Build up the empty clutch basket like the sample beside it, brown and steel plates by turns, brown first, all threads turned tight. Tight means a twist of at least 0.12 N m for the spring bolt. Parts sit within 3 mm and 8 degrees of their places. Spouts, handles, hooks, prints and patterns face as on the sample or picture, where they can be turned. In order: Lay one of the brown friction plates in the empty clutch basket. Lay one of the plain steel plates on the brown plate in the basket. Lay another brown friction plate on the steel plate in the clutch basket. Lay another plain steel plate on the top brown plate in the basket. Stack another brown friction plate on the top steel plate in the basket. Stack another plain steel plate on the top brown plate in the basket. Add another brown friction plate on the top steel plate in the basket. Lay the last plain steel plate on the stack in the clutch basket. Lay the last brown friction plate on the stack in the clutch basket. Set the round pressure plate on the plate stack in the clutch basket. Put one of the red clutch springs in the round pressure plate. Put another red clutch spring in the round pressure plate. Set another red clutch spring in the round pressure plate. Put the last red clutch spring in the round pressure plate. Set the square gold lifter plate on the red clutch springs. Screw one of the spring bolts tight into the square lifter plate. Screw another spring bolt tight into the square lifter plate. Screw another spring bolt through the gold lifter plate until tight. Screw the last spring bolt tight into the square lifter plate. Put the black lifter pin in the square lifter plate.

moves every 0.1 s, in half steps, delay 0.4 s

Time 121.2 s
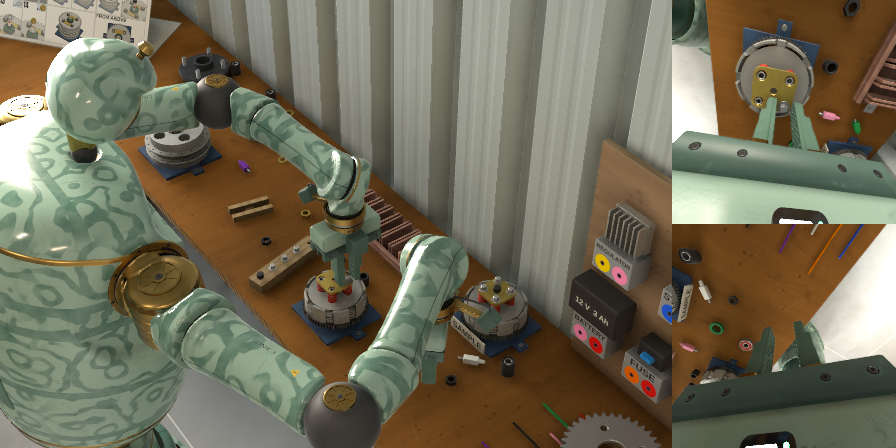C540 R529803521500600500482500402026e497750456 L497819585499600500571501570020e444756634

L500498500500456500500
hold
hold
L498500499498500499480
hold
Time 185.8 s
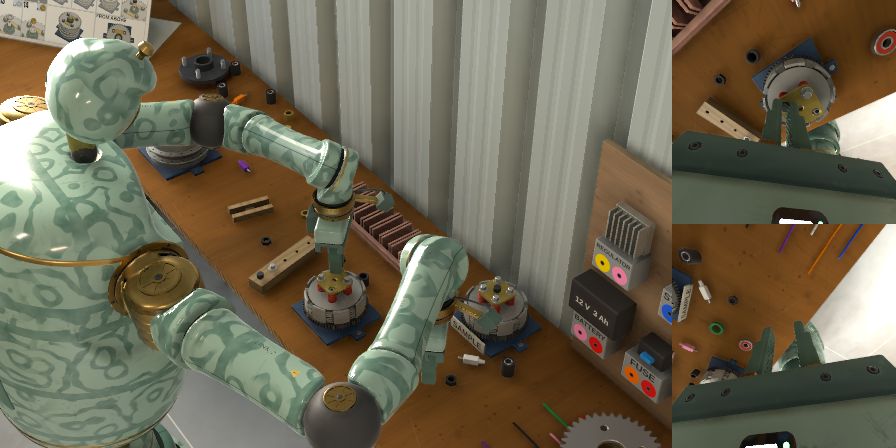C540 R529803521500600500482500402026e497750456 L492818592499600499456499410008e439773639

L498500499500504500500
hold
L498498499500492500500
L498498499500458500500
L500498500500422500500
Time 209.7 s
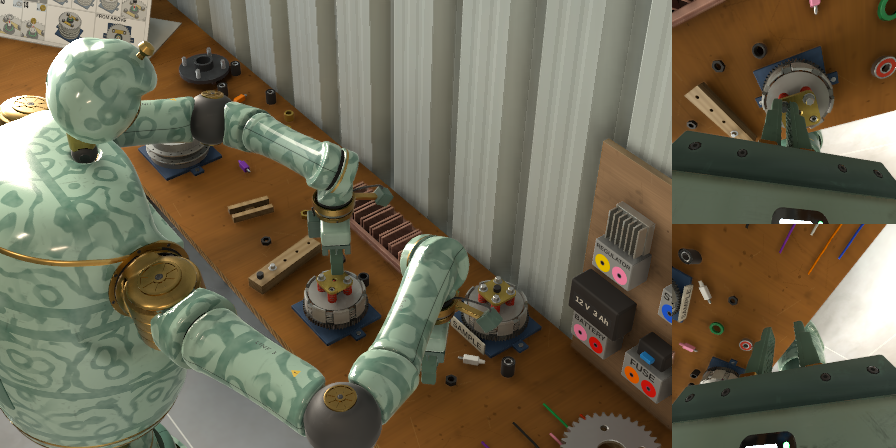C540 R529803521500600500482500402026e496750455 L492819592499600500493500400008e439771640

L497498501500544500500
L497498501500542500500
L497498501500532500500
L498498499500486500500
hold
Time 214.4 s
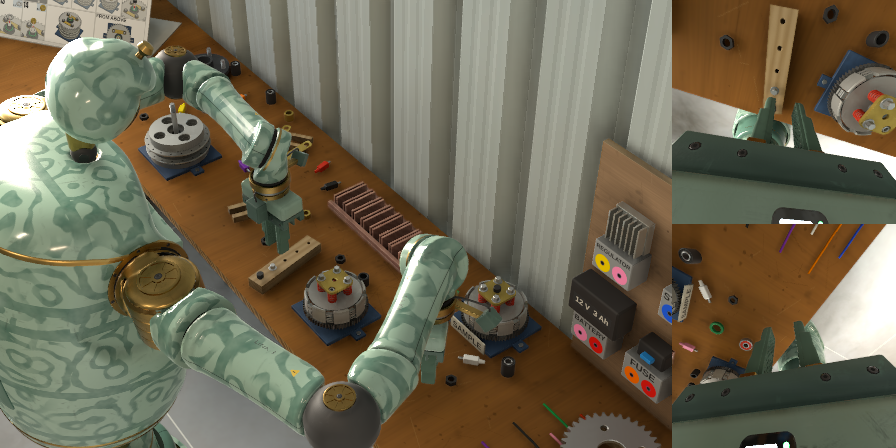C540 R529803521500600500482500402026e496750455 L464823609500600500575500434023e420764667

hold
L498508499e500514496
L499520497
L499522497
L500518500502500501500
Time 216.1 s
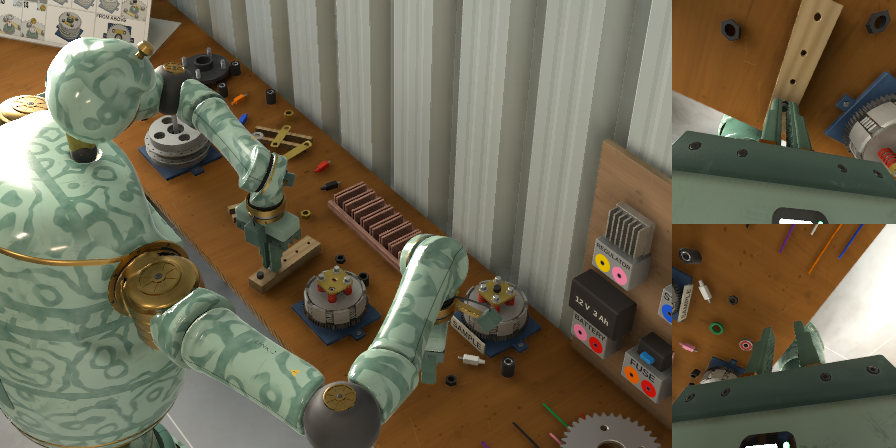C540 R529803521500600500482500402026e497750456 L462833610499600501579501439008e418772667

L509416489500464500500
L516432481498432499500
L521456474498406499500
L525476469498394499500
L528484468500388500500e532456463
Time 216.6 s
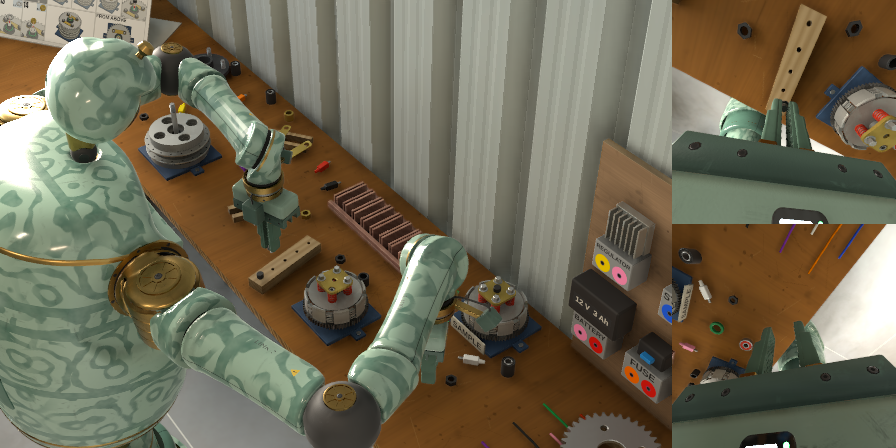C540 R529803521500600500482500402026e497750456 L463816609500600501586501449008e421757667

L528486468500386500500e528456464
L528488468498386499500
L528488468499386497500
L528488468499386497500
L530490469498388499500
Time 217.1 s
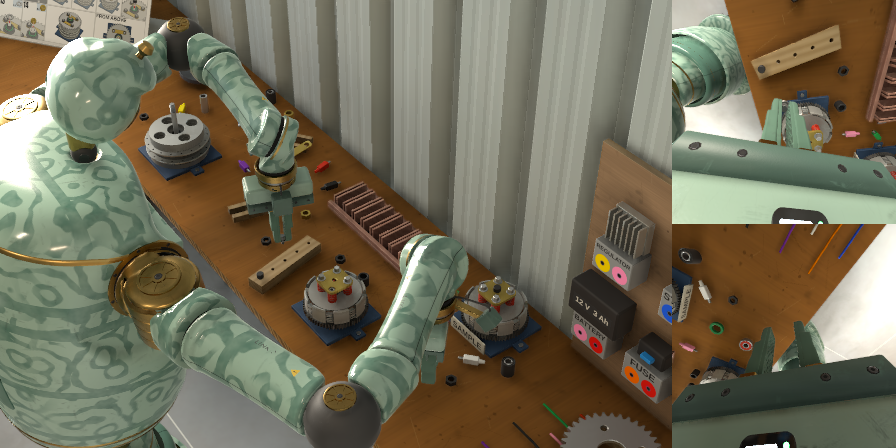C540 R529803521500600500482500402026e497750456 L470809601499600501590501544008e429742659

L528492468498388499500
L527496470499386497500
L527498470499386497500
L528500468498386499500
L528504468498388499500
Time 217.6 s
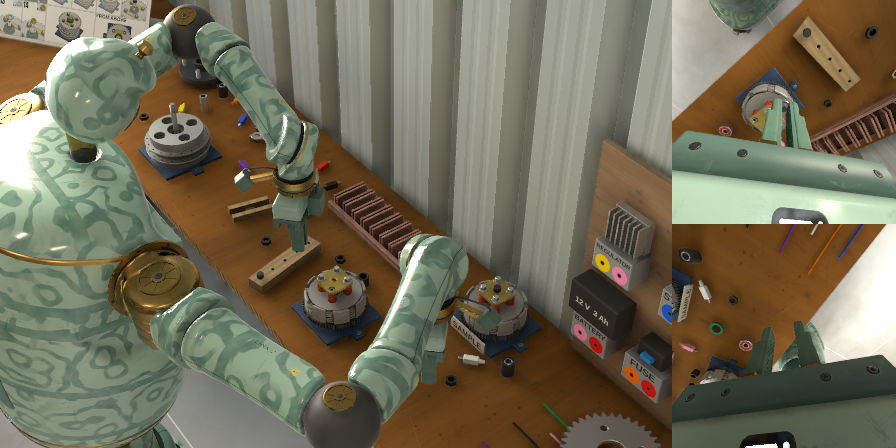C540 R529803521500600500482500402026e497750456 L479806592499600500494500600008e435730646

L527510470501390498500e516494450
L526516474501398498500e519516464
L522520477498412499500e517518470
L515522484499440497500e512512475
L506524490501466498500
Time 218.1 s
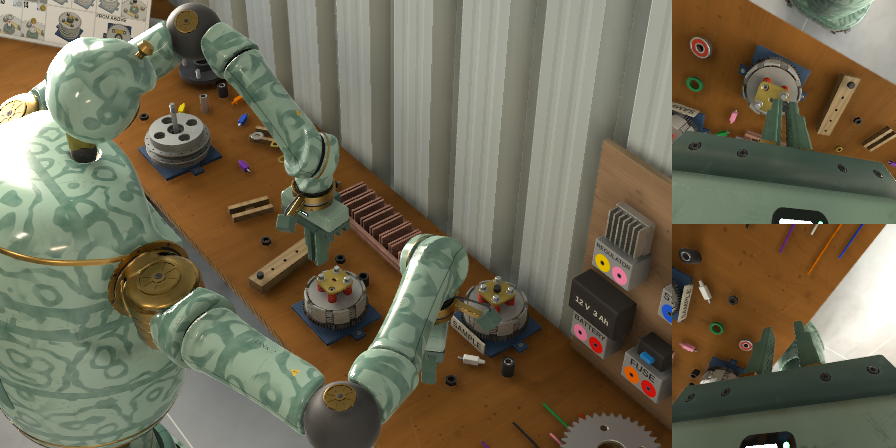C540 R529803521500600500482500402026e497750456 L487808584500600500410499544008e439723631

L502514494498486499500
L500504500500496500500
hold
hold
L498506499
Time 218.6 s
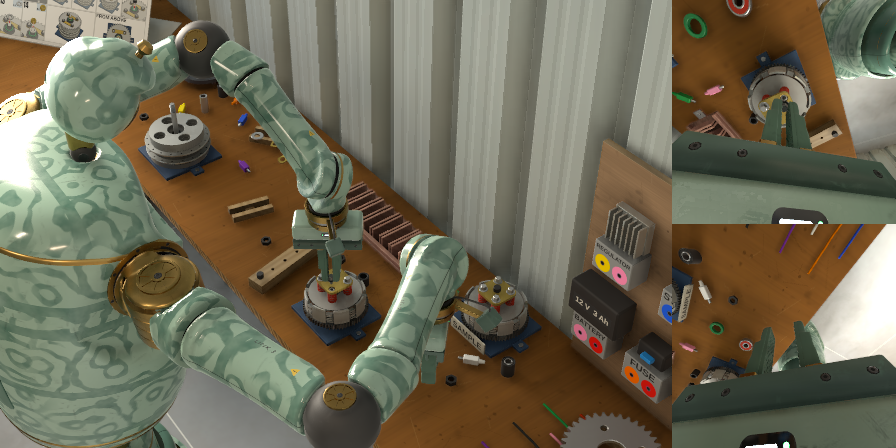C540 R529803521500600500482500402026e496750456 L490813580500600500400500506008e442726625

L497514501
L499516502497500501500
L500512500
L500510500500500500500
L498508499
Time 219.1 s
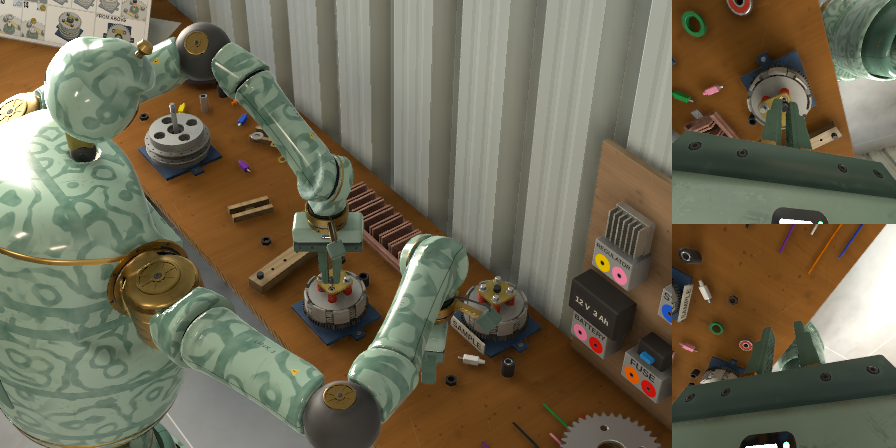C540 R529803521500600500482500402026e496750456 L490815581500600500400500505008e443727625

hold
hold
L497500501500532500500
L497500501500566500500
L497500501500588500500
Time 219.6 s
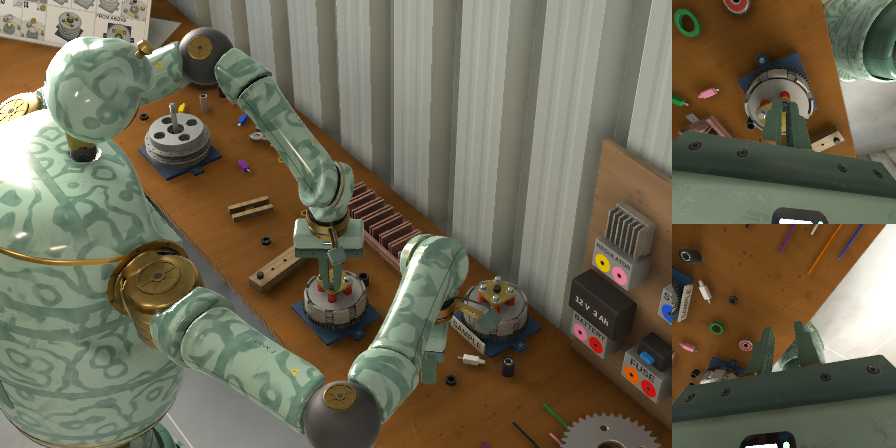C540 R529803521500600500482500402026e496750456 L490818581500600500400500505008e443729625

L497500501500602500500
L497500501502606501500
L497500501502608501500
L497500501500608500500
L497500501500608500500
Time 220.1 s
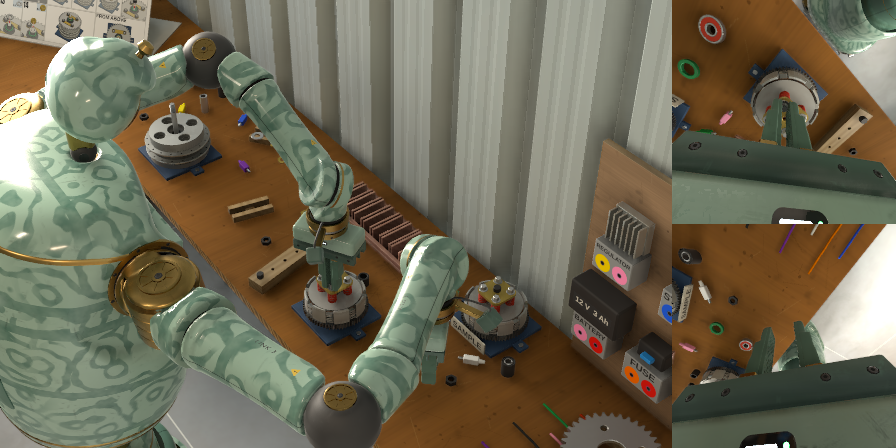C540 R529803521500600500482500402026e496750455 L490818581500600499428500570008e443735630

L497500501502608501500
L497500501502606501500
L497500503502606501500
L497502503502608501500
L497502503502608501500
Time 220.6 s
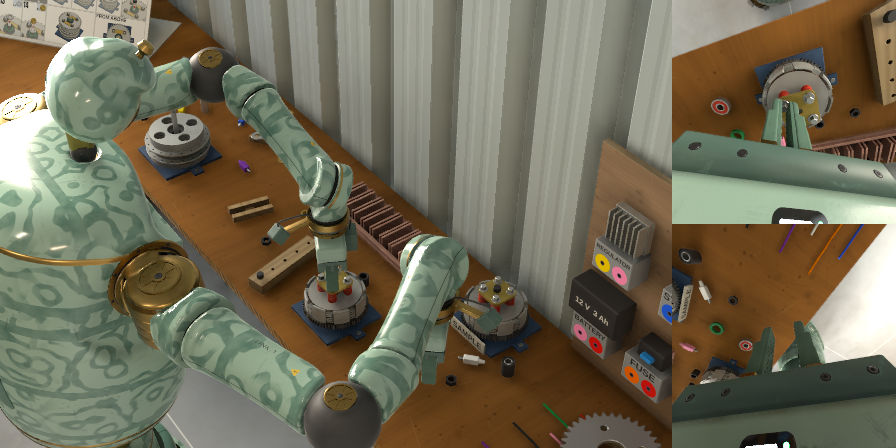C540 R529803521500600500482500402026e496750455 L490818580500600500521501598008e444745634

L498502504502608501500
L498502504502606501500
L498502504502606501500
L498502504502608501500
L498500504502608501500
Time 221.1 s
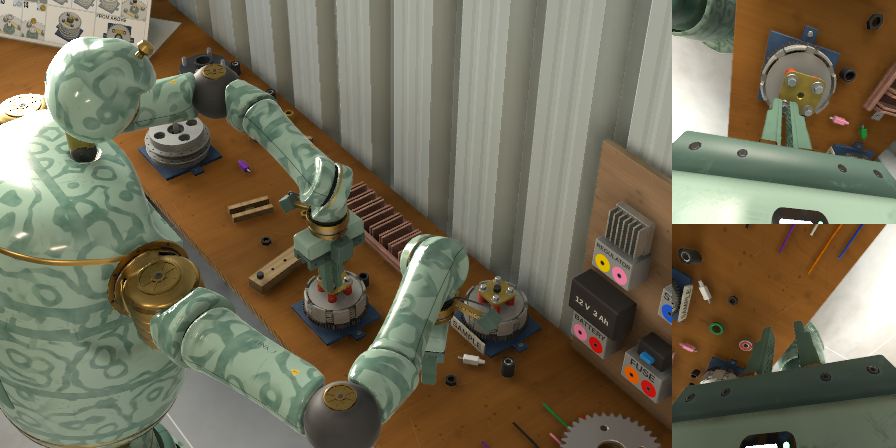C540 R529803521500600500482500402026e496750455 L490818580500600499594501534008e443755636

L498500504502606501500
L498500504502606501500
L498500504500608500500
L498502504501608498500
L498502504503606499500
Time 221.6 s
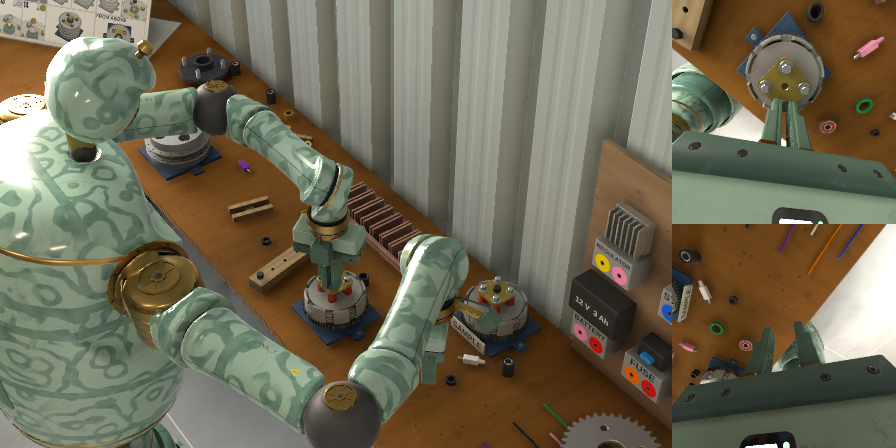C540 R529803521500600500482500402026e496750456 L490818580499600499585500447008e443763635

L498500504502606501500
L498502504502608501500
L498502504500606500500
L498502504500596500500
L498502504502582501500e496528490
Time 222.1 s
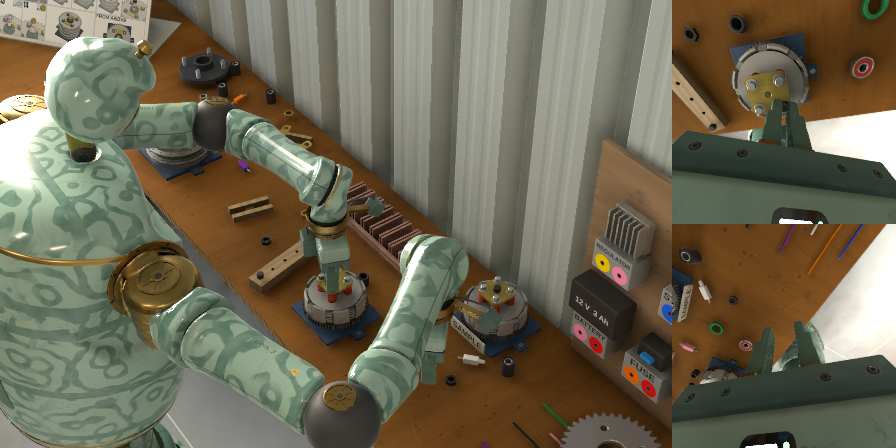C540 R529803521500600500482500402026e496750456 L490818580499600500500500400008e442770634

L498502504502556501500
L499502502500530500512
hold
hold
hold
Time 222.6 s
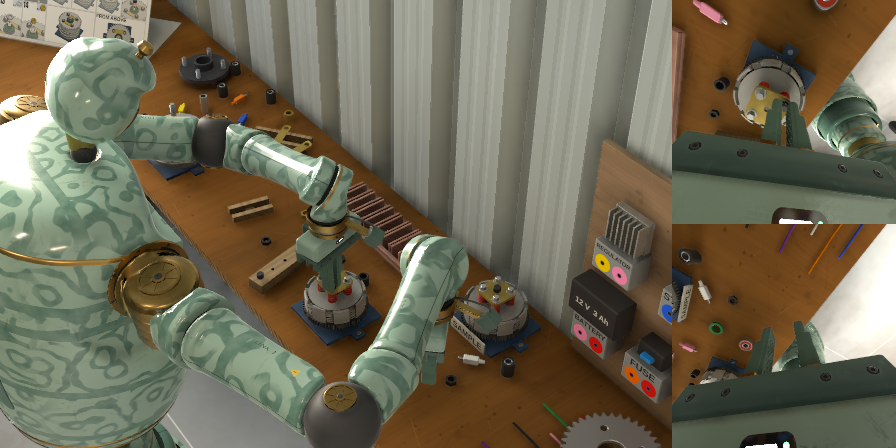C540 R529803521500600500482500402026e497750456 L490818580500600499427499432008e441777632

L498498499502494501500
L498498499500460500500
L500498500500422500500
L499498502500400500500
L500498500501392498500
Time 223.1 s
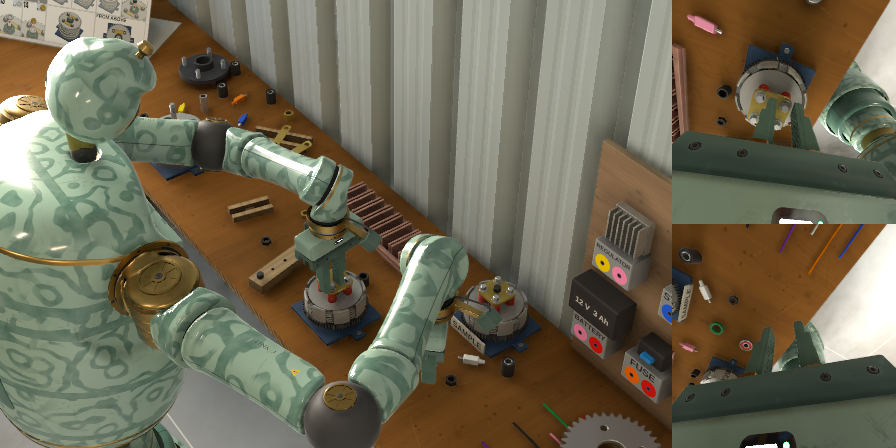C540 R529803521500600500482500402026e497750456 L490818581499600500429499430020e441777631

L498498499501390498500
L498498499498390499500e503476508
L498498499498390499500
L500500500500390500500
L500500500500388500500
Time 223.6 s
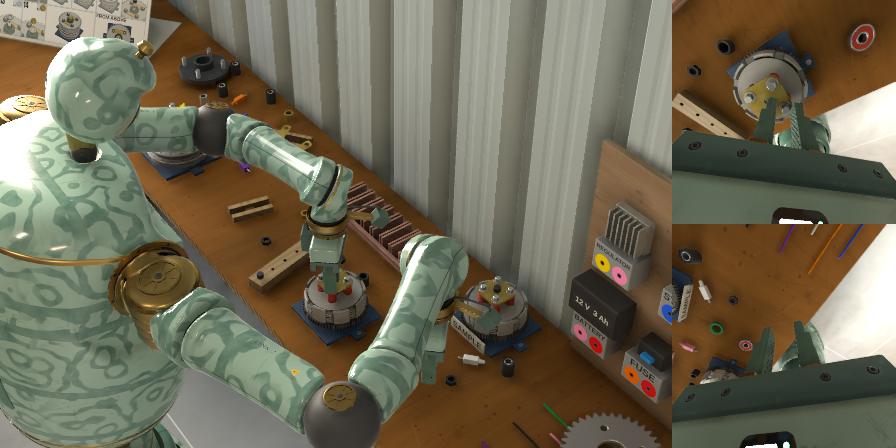C540 R529803521500600500482500402026e497750456 L490818581500600500516500401020e442769634

L498498499500388500500
L498498499500390500500
L500498500498390499500
L500498500498390499500
L498498499500390500500
